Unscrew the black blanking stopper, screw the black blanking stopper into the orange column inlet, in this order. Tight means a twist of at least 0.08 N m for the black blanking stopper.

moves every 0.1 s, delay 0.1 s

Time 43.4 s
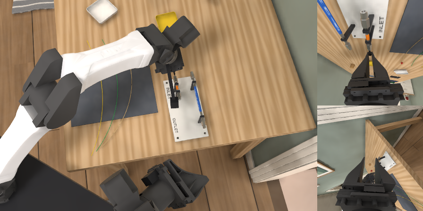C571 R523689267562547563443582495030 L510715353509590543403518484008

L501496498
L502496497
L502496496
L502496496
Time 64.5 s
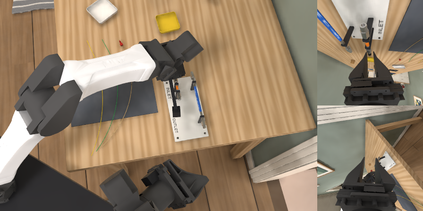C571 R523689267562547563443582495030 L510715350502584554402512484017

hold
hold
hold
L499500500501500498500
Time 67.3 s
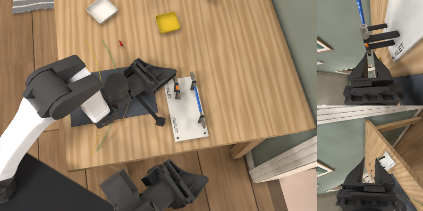C571 R523689267562547563443582495030 L513717352573515566483598496017

L499494501497500525500
L500495500495500532500
L498497498494501536500
L497497497494501535500
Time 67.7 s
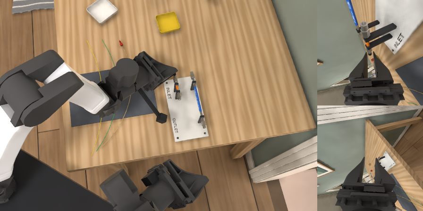C571 R523689267562547563443582495030 L513716352561547564446583490017

L495500497494501536500
L495501497494501537500
L496498498494501536500
L497497499495501535500
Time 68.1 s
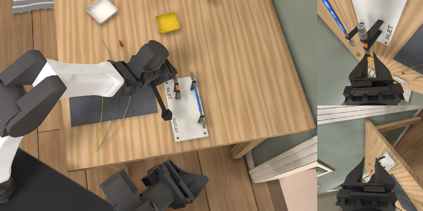C571 R523689267562547563443582495030 L511716351530576558413546485017

L497498499496501531500
L496500497496500525500
L496501497497500517500
L497501498498500511483
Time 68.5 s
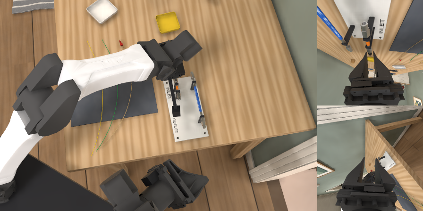C571 R523689267562547563443582495030 L510715351503584554402514484017

hold
hold
hold
L499501499500501500500
L500500501501500495500
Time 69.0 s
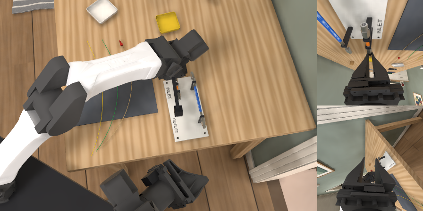C571 R523689267562547563443582495030 L510715351500585553402510484008

L502498500501499487500
L503499500502499479500
L504499500504499472500
L504499500505499468500
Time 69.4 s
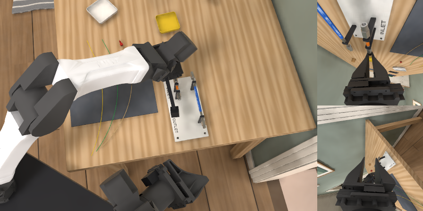C571 R523689267562547563443582495030 L510715352520580557408535484008

L504499500505500467500
L503502499505500469500
L502506499505499469500
L501506499504499469500
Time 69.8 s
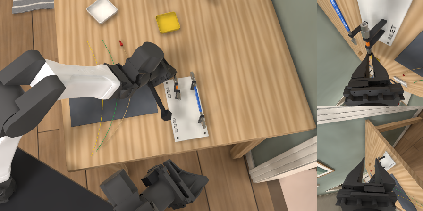C571 R523689267562547563443582495030 L511716352551560562431571487008

L502505499504500469500
L502504499505500469500
L502503499505499469500
L502502499504500473500
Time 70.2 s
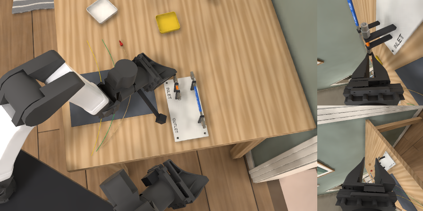C571 R523689267562547563443582495030 L512716352570528566468595493008

L502501500503500479500
L501502499502500488500
hold
hold
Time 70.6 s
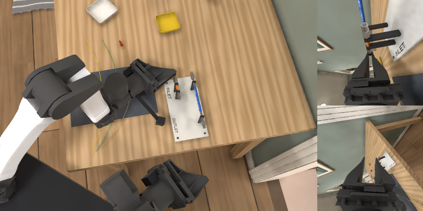C571 R523689267562547563443582495030 L513716352573512567488599497008

L500502500499501500510
L500502499499501500509
hold
hold
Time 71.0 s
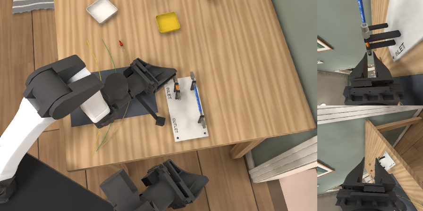C571 R523689267562547563443582495030 L513716352574512567487599496017

L500502500500500502500
L500500499499500508500
L500498499498500517500
L500495499496500526500
L500495498495501532500
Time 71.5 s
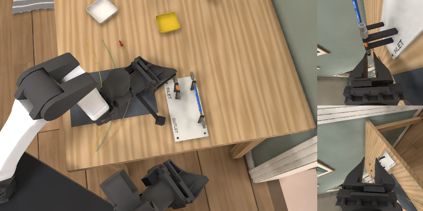C571 R523689267562547563443582495030 L513716352569529566467594494017

L498496498495501534500
L497498498494501535500
L496501497494501537500
L496501497494501537500
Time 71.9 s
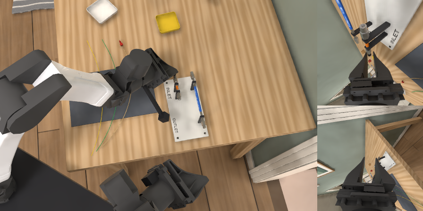C571 R523689267562547563443582495030 L512717351547564561427567487017

L496498498494501536500
L496497498495501535500
L496498498495501531500
L496499497496500525500
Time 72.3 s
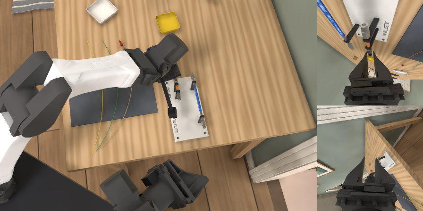C571 R523689267562547563443582495030 L511715351514582555405526485017

L496501498497500517500
L497501499499500511483
L498501500
L498501500500501503500
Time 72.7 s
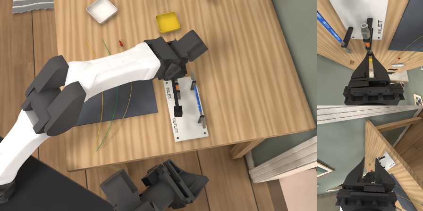C571 R523689267562547563443582495030 L510715351500584554402510484008

hold
L500501498500501501500
L500499500500499495500
L501498501501499487500
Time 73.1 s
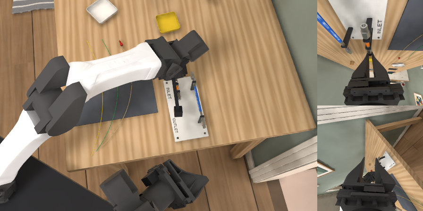C571 R523689267562547563443582495030 L510715351502584554402512484008

L503499501503499478500
L503500501504499472500
L504499501505499469500
L504500501505500468500
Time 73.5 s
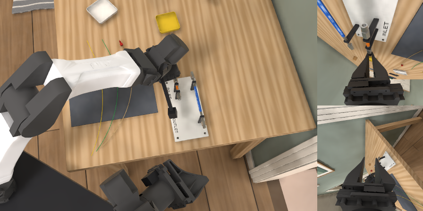C571 R523689267562547563443582495030 L511716351529577558412545484008

L502503500505499468500
L501506500505499469500
L501506499505499470500
L501505500505499469500
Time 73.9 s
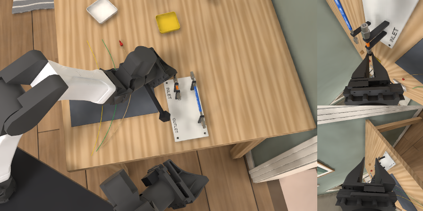C571 R523689267562547563443582495030 L512716352557553563439579489008

L501504500505499468500
L501503499504500469500
L501502500504500473500
L501502500503500480500
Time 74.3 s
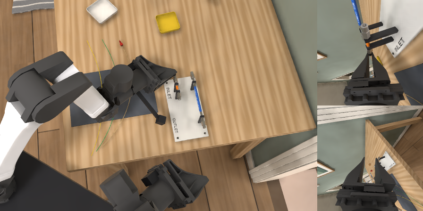C571 R523689267562547563443582495030 L513716352572520566477597495008

L500502500502500489500
hold
hold
L499503499499500499510
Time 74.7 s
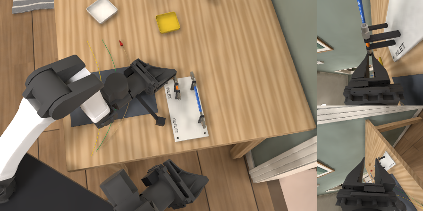C571 R523689267562547563443582495030 L513716352573512567487599497008

L499503499499500499509
hold
hold
L500501500500501501500
L500500499499501508500
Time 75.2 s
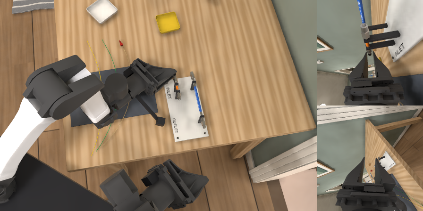C571 R523689267562547563443582495030 L513716352574512567487599496017

L501498498498500517500
L499495501497500526500
L500495500495501532500
L498496498494501535500
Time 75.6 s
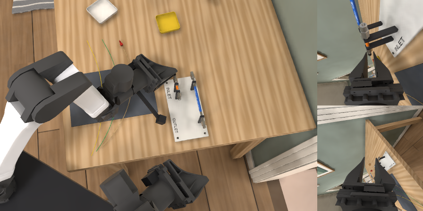C571 R523689267562547563443582495030 L513716352566538565456590492017

L498496497494501535500
L496500496494501536500
L496501497494501536500
L496498498495501536500
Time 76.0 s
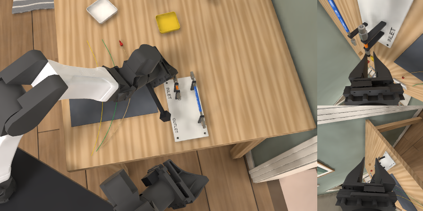C571 R523689267562547563443582495030 L511717351539570559419557486017

L497496499495501535500
L497498498495501530500
L496500497496500525500
L495502497497500518500
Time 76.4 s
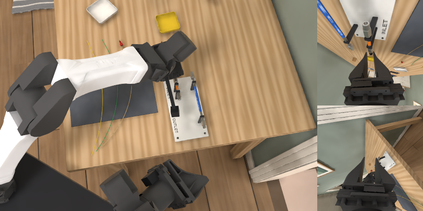C571 R523689267562547563443582495030 L510715351507584554403519484017

L497501498498500511483
hold
L498501499500501503500
hold
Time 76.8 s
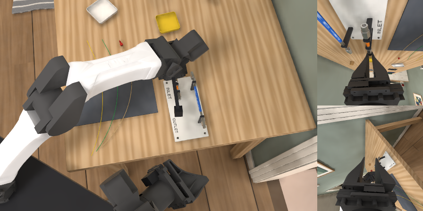C571 R523689267562547563443582495030 L510715350500585553402510484008

L499501500500500501500
L500499501501499495500
L502497500502499487500
L503499500503499478500
